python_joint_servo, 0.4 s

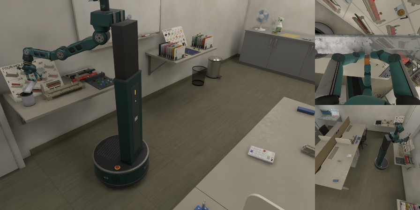R joints -18 60 37 13 -81 120, 654 162 163, 4 -37 -93, -25 -91 35, 27, tips 0 -18 150, 15 9 150, -25 15 153. Torso joints 675. Base. Camera -908 1329 950, 32 -79 -52, -92 -39 2
arm.servo_j([-0.322, 1.050, 0.648, 0.232, -1.419, 2.088])
arm.gripper.move(0.027)
arm.move_thumb(0.000, -0.018, 0.150)
arm.move_index(0.015, 0.009, 0.150)
arm.move_middle(-0.025, 0.015, 0.153)
torso.move(0.675)
base.move(0.000, 0.000, 0.000)

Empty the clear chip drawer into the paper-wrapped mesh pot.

arm.servo_j([-0.392, 1.094, 0.568, 0.092, -1.385, 2.054])
arm.gripper.move(0.012)
arm.move_thumb(0.000, -0.010, 0.146)
arm.move_index(0.002, 0.001, 0.143)
arm.move_middle(-0.003, 0.002, 0.143)
